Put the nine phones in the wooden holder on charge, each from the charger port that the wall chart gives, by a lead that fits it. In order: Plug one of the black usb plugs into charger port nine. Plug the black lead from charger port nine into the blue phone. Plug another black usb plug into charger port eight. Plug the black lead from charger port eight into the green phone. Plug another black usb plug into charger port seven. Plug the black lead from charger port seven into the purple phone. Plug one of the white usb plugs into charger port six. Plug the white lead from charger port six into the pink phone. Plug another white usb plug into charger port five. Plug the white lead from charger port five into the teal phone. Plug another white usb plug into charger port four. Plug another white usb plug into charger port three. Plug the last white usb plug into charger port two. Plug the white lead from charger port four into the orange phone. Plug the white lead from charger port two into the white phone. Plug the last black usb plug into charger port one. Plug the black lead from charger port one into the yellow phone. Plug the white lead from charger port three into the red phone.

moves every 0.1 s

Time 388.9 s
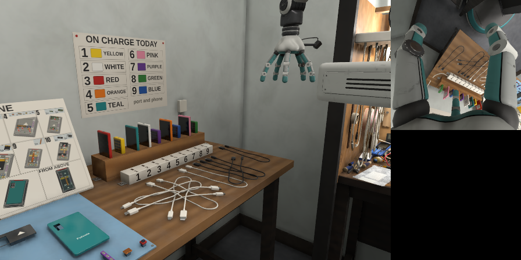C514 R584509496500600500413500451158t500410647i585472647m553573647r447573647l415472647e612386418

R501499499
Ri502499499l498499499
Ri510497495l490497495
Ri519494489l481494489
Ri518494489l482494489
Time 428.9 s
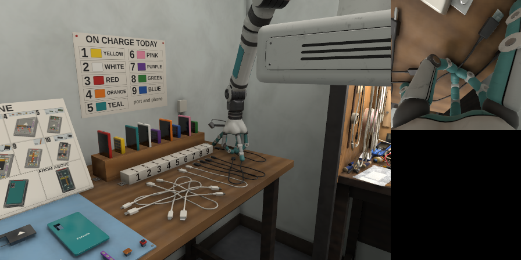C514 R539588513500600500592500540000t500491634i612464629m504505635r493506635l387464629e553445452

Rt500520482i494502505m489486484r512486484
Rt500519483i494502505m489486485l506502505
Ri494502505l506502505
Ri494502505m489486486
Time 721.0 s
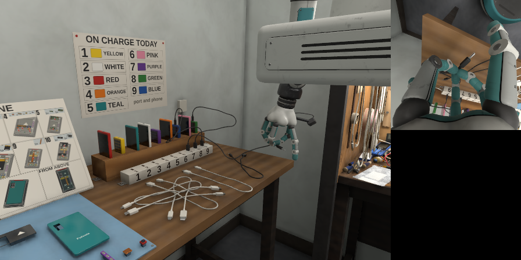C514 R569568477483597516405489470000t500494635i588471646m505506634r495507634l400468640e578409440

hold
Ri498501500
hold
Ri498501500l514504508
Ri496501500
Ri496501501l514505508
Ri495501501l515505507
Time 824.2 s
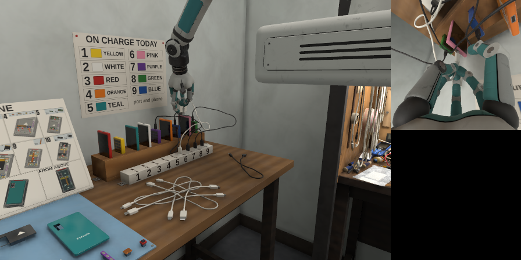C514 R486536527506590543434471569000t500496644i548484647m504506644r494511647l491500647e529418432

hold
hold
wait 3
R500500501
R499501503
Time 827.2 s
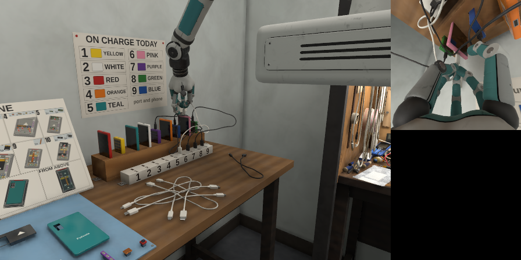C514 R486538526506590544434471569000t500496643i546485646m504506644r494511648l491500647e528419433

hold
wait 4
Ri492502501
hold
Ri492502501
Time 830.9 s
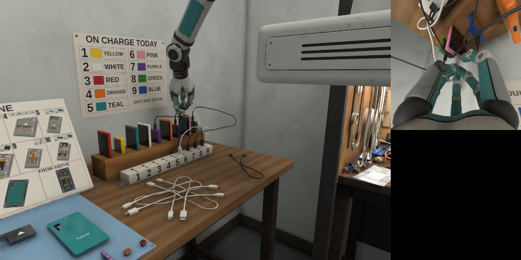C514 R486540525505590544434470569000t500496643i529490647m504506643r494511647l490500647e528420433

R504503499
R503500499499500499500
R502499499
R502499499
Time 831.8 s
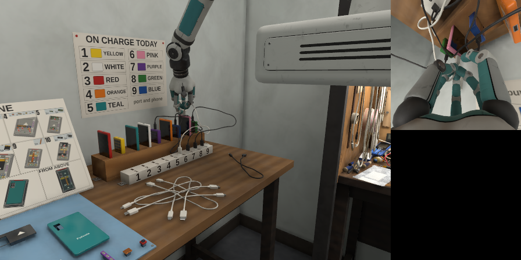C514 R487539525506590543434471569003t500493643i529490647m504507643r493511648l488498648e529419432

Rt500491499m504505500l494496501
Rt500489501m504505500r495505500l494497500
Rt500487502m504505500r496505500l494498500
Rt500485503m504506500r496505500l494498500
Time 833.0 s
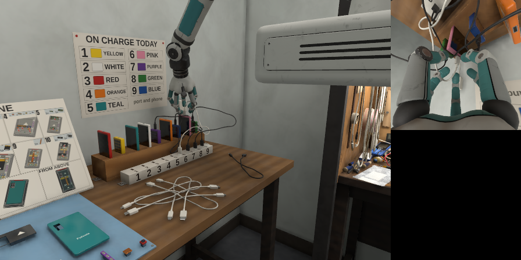C514 R487539525506590543434472569046t500464647i529490647m520527647r487518647l479493647e528419432

R496488485
R496481480
R497476479499500500500
R503476481494501500500
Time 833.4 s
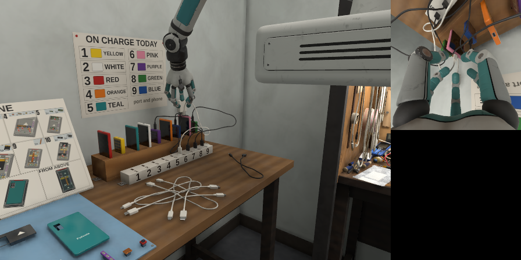C514 R485531517506591542434472570046t500464647i529490647m520528647r487518647l479493647e529411427

R509479483489501499500
R513482487486500500500
R514485489486500502500
R513488492488500503500
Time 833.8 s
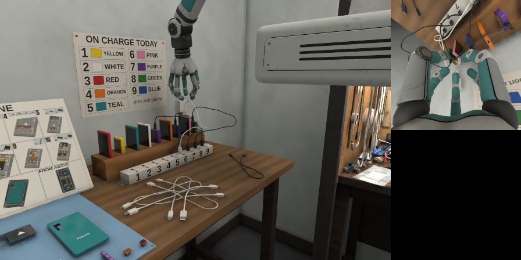C514 R490524510505597525434485574046t500464647i529490647m520528647r486518647l479493647e533406425

R509492493490500503500
R505495496494500502500
hold
hold
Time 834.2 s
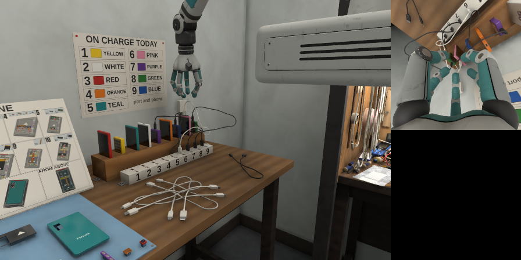C514 R491523509503598518435488575046t500464647i529490647m520528647r486518647l479493647e536405426

hold
R504497481t500496496i568478494m504505496r503497486l439480502
R506496461499501500500t500499492i584473482m502502492l408470482
R507494447499508502500t500503488m499499488r502498488l416473479
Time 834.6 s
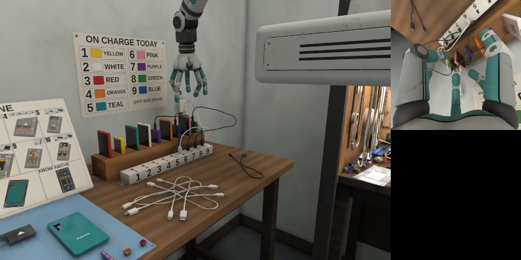C514 R492522499503598517436489576045t500462641i591470644m521529641r490514635l417473648e536400422

R507495442498516503500t500508490m496495490
R504499441496521504500t500510493m495493493
R499505442495524505500t500508497m494492497
R491514444495525504500m494492499
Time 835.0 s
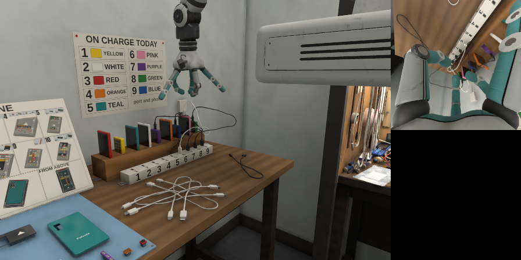C514 R492523473501599512464489593032t500473633i612464629m516522633r490515633l388463630e539390410

R485521447495524503500t500505500m497495500
R481525449495522503500t500507500m497496500
R480526451495522503500t500505500m497496500
R479527452496522502500t500505500
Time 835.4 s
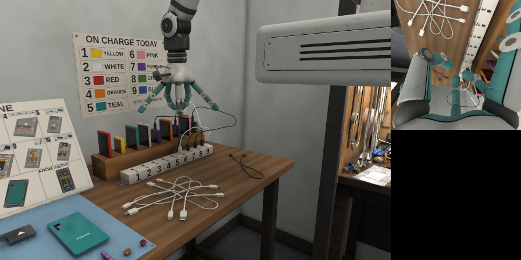C514 R483534452500600506498494600023t500479633i613463629m512516633r489515633l387463629e532391406

R479529453496522501500t500501499i500500501m499498499r501498499l501500500
R478534458496523501500t500504497i496501503m497496497r503496497l503501503
R478540465497524501500t500501500i500500501m499499500r500499500l500500499
R479545475498522501500t500501501r499501501
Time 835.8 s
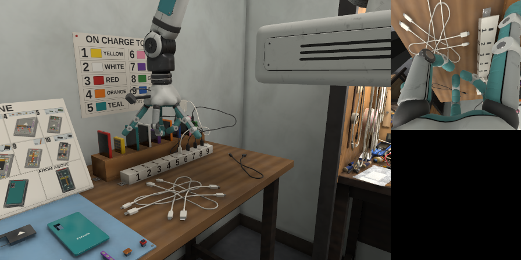C514 R473550435501600501532498595017t500482632i609464633m510514632r491512631l388464630e519399404

R481547484498519501500i503499498m501501501
R485542491499512501500i503499497
R491533495500504502500l498499498
R497518497l498499498
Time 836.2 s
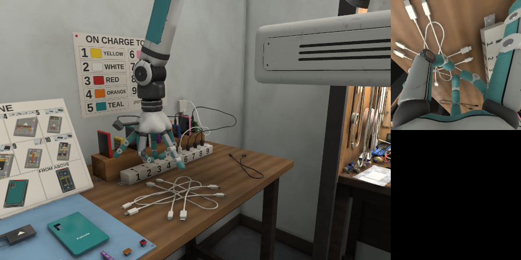C514 R467567431500600500545500589020t500482633i612463630m511514633r490514633l391465633e509413406

hold
Rl496499496
hold
hold
Rl498499498
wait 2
Rl496499496
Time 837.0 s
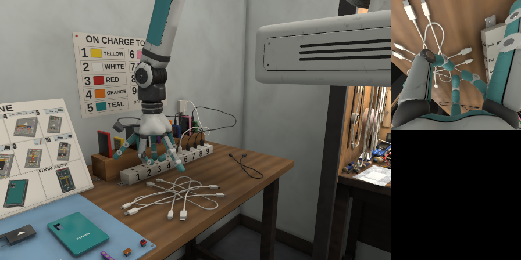C514 R467567431500600500544500590020t500482633i613463629m511514633r489514633l392464633e508414406

R501501500
R502510501
R502519502500499500500
R502523502
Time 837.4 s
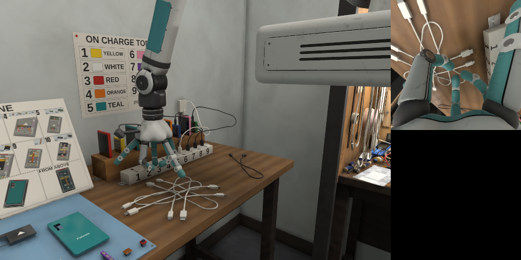C514 R467573431500600500544500590020t500482633i613463629m511514633r489514633l392465633e506417408

R502523502500499500500
R502524501
R502523500
R502520500
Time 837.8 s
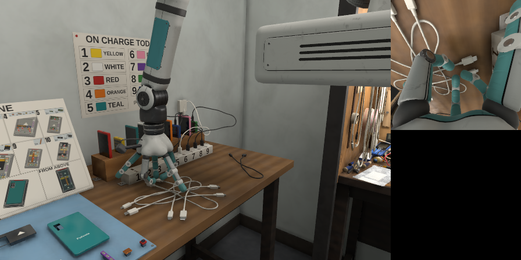C514 R468583432500600500543500590020t500482633i613463629m511514633r489514633l392465633e503426410

R501516500
R501512500
R501508500
Rl496498496
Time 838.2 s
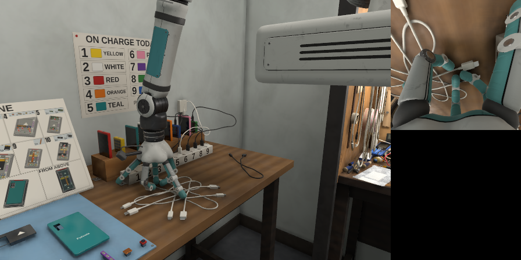C514 R467587432500600500543500590019t500482633i613463629m509513630r489514633l390464632e502431411

R502503499l495498495
Rm502502504l495498495
Rl495498494
Rm503503505
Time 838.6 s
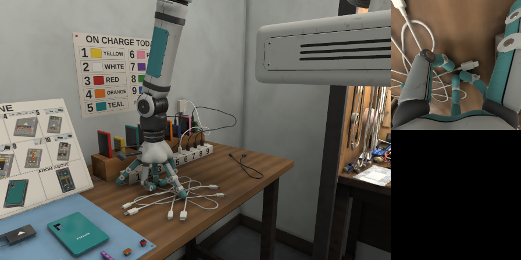C514 R467587432500600500543500590018t500482633i613463629m509513630r489514633l388463630e502431411

Rm503503506l496499495
Rm504504506l495499494
Rl495499494
Rt500503500m501501504r502497500l498500498
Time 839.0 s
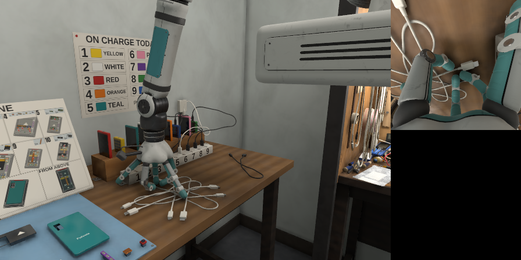C514 R467587432500600500543500590019t500482633i613463629m509513630r489514633l387464629e502431411

Rt500505500m499498503r503496500l500500499
Rt500505500r503496500
Rt500505500r503496500l499499499
Rt500505500m499498503r503496500
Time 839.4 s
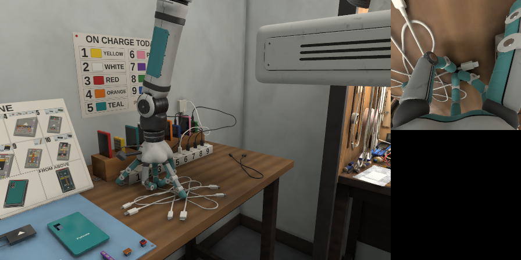C514 R467587432500600500543500590008t500488633i613463629m507509630r492510633l389464631e502431411

Rt500505500r503496500
Rt500505500m499499503r504495499
Rt500505500m498497502r505494501
Rt500505500m497496500r505494501
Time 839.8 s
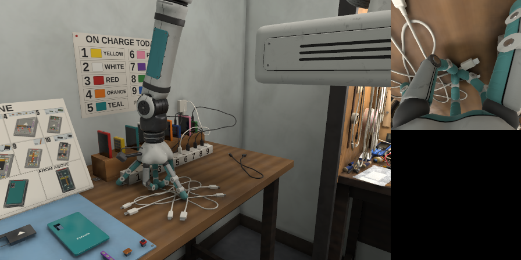C514 R468588432500600500543500590001t500493634i613463629m507508634r494506635l387463629e502431411

Rt500505500m499499500r505494500
Rt500502498m498499498r503498498
Rt500506495i498501502m495496496r506495496l501501501
Rt500507494i496501504m495495495r506494495l503501502
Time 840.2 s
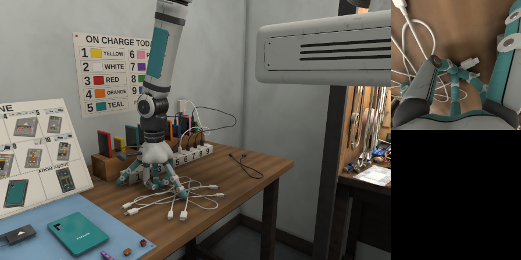C514 R468588432500600500543500590000t500493635i612464630m506507634r494505636l388464630e502431411

Rt500507494i495502505m495494495l503501503
Rt500506495m496496496r506494496l504501504
Ri499500501l505502504
Rl502501502
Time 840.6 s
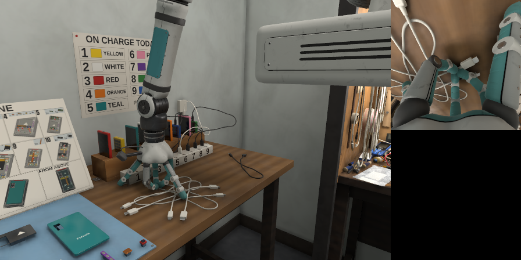C514 R468588432500600500543500590000t500493635i609465633m507507634r495505636l390464632e502431411

hold
R501496499l503501503
R501489499l501500501
R501479500m495496496
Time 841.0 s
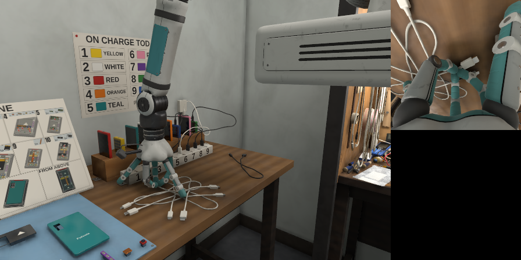C514 R467585431500600500543500590000t500493635i609464633m507507634r495505636l392465633e502429411

R502471500t500507494i499500501m495495495
R502471500500505500500i498501502r507494495l502501501
R501476500500512500500t500508493i496501503m494494494r507493494l503501503
R501483500500516500500i496502503l504501503
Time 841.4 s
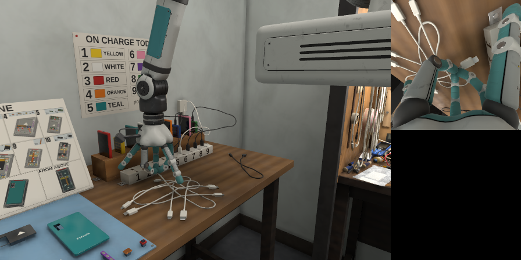C514 R468574431500600500553500585000t500493635i606465635m507507634r495505636l394466635e505420409

R501488501500518500500t500509492i496501503r508492493l506502505
R501491501500519500500t500510492i495502504m494493493l506502505
R501493500500519500500t500510491i494502504r508492492
R501496500500518500500t500511491m493493492r508491492l501500501
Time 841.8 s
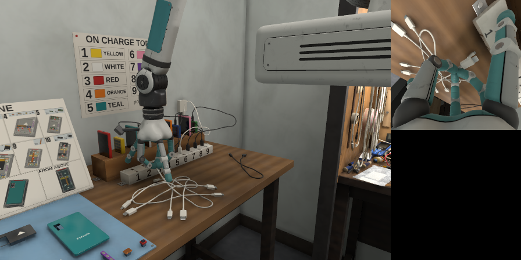C514 R468571432500600500574500567000t500493635i600467640m507507634r495504636l399467640e507417408

R501498500500516500500t500511490i498501501m493492492r509491491
R501499500500510500500i497501501r509490491
R501499500500504500500t500510491i496501502m493493493r508492492
Ri494502503l500501500
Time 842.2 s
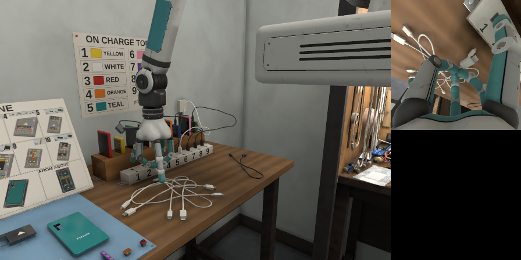C514 R468571432500600500582500557000t500493635i597469641m507506634r495504636l399467640e507417408

Ri493502504
hold
Rl499499499
hold
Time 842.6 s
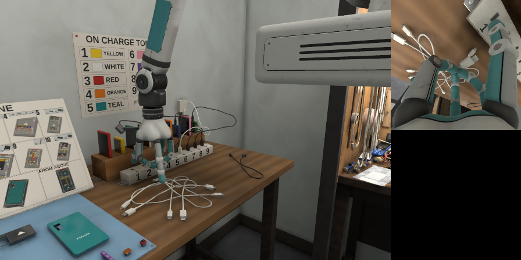C514 R468571432500600500582500557000t500493635i590471645m506506634r495504636l403469642e507417408

hold
R496496505502503504500
R491492509505506508500
R489491511507507509500
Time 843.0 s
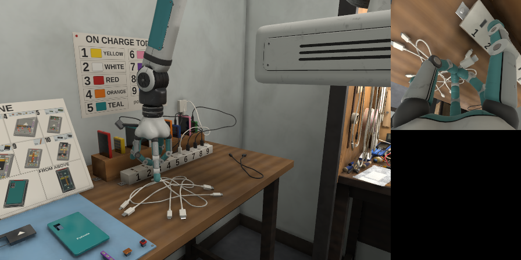C514 R465569434493600505585503552000t500493635i590471645m506506634r495504636l403468642e508415408

R489492511507507509500
R489491511507507509500
R490491511506507508500
R494495506504504505500
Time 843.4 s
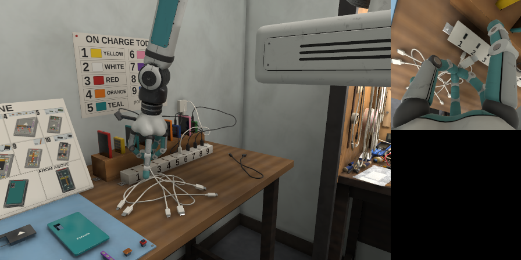C514 R460566439483597516589508544000t500493635i590471645m507506634r495504636l403468642e508413406

R498498502
hold
R501499500500500501500
hold
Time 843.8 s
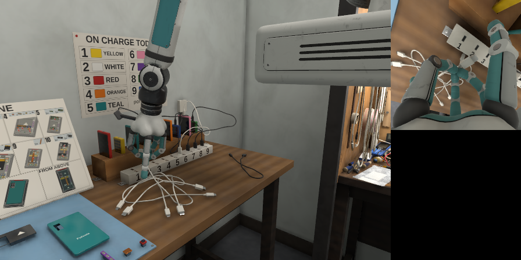C514 R459566439482597516589509544000t500493635i590471645m507506634r495504636l403468642e508413406

hold
hold
Ri498501500r494512508l498500499
Rl497499498
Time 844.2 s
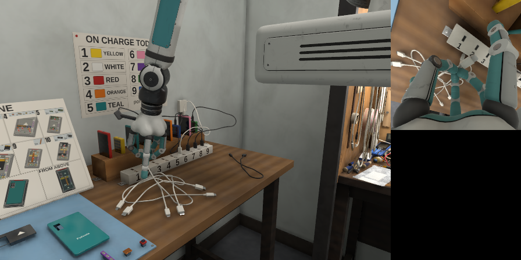C514 R459566439482597516589509544000t500494635i588471645m506506634r494507638l403468642e508413406

Ri498501500r494512507l514505508
Ri496501501m494494493r492511506
Ri496501501l514505508
Ri495501501l515505506
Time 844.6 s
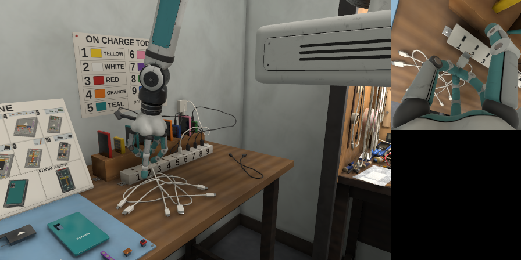C514 R459566439482597516589509544009t500495634i584472646m506506633r486520646l417473650e508413406

Ri496501501l515505505
Ri496501500l516505505
Rl516505504
Rl516505503
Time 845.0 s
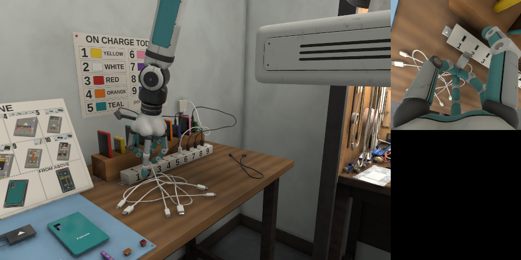C514 R459566439482597516589509544010t500495634i580474646m506506633r485521646l435479655e508413406

Rl516505502
Rl516505501
Rl516505500
Rl516505499
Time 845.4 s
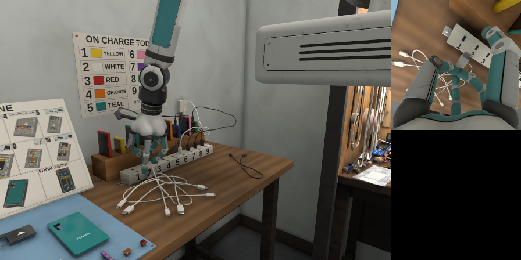C514 R459566439482597516589509544010t500496633i580474646m506507633r485521646l454485657e508413406

Rl516505499
Rl516505498
Rl516505497
Rl515505496
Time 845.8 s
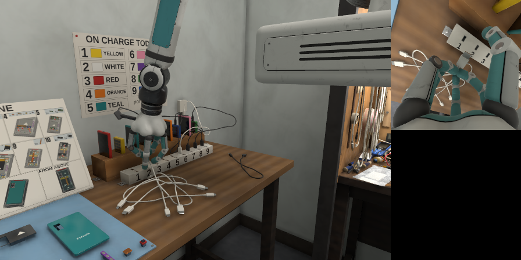C514 R459566439482597516589509544010t500495634i580474646m506507633r485521646l472491654e508413406

Rl515505495
Rr504495500l515505494
Rl514504494
Rr504495500
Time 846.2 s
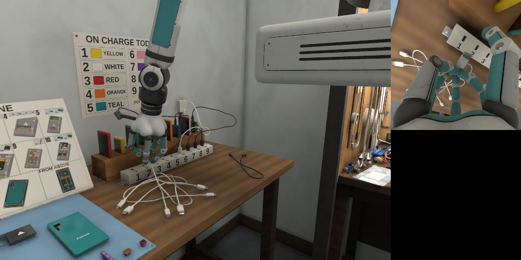C514 R459566439482597516589509544007t500496633i580474646m506507633r488517646l489496648e508413406

Rr504494500
Rr504494500
hold
Rr504494500
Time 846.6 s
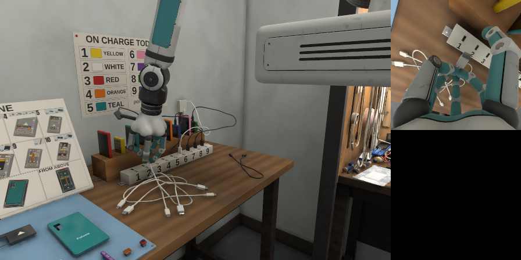C514 R459566439482597516589509544003t500497633i580474646m506507633r491513647l491496647e508413406

hold
Rr503495499
hold
hold
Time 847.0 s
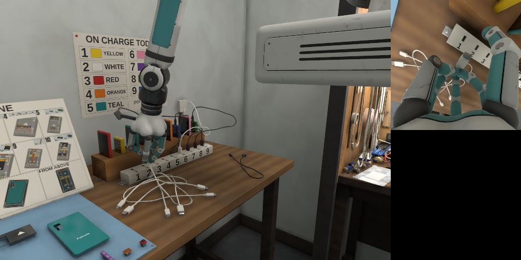C514 R459566439482597516589509544002t500497632i580474646m506506633r492512648l491496647e508413406

hold
hold
Rt500503502i490504502m495495500
Rt500501505i485505503
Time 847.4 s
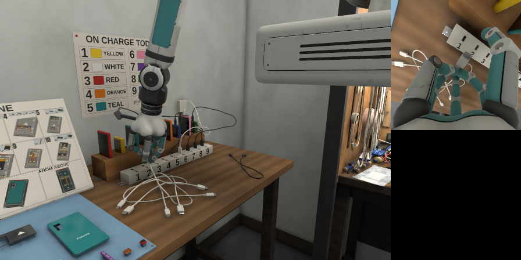C514 R459566439482597516589509544001t500497634i576475647m506506635r491512649l491495648e508413406

Rt500500505i485505503
Rt500497506i492503503m495496499
Rt500494507i493502503m496496500
Rt500493508i493502503m497497501
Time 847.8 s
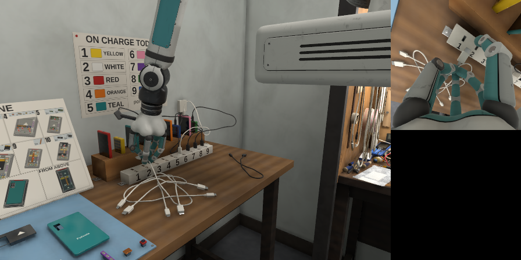C514 R459566439482597516589509544001t500495640i564479651m505506639r492511648l489494649e508413406

Rt500492507i491503502m498498501
Ri489504502m499500502
Ri489504501m499500502
Ri489504501m500501503
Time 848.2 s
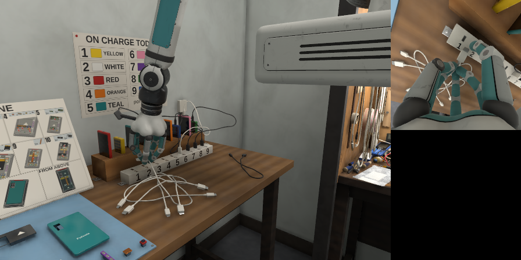C514 R459566439482597516589509544004t500491644i552483653m505506642r492510648l488494649e508413406

Ri489504500m501502503
Ri489503500m502503503
Rt500497502i489503500m502504503
Ri490503500
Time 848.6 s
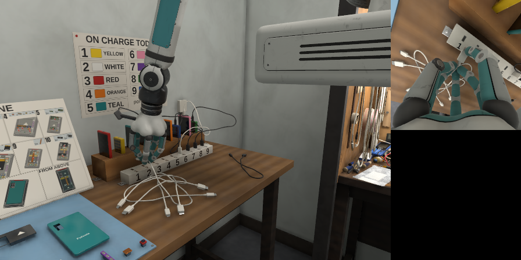C514 R459566439482597516589509544006t500491645i540487653m507509645r492510648l488494649e508413406

Ri489503499
Ri489504499
Ri489504498
Ri488504497
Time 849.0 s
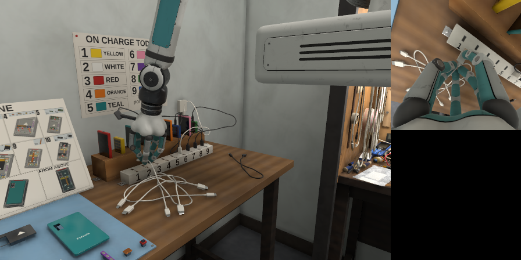C514 R459566439482597516589509544007t500490645i533490653m507510646r492510648l488494649e508413406

hold
Ri492503498
hold
Ri493502498
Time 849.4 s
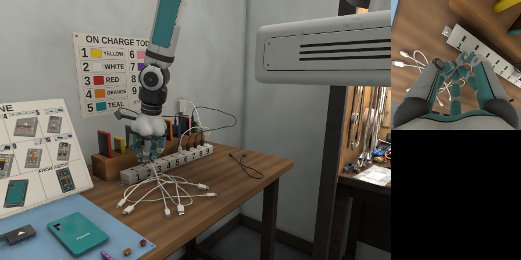C514 R459566439482597516589509544007t500490646i528492652m507510646r492510648l488495649e508413406

Rm500500501
hold
Ri487504495m500499501
Ri487503496
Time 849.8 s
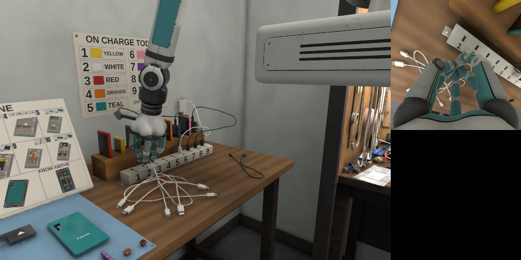C514 R459566439482597516589509544008t500490646i528492652m507510647r492510648l488495649e508413406

Rt500498501m501498500
Rm501498499
Rt500496502m502498498
Rt500495503i489504496
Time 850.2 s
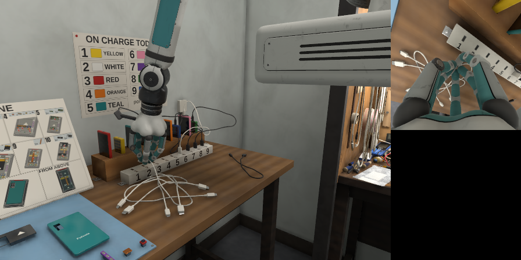C514 R459566439482597516589509544008t500488646i526491652m507509646r492510648l488495649e508413406

Rt500494503m503499498
hold
Rt500503498m500501501
Rt500507496m497498501
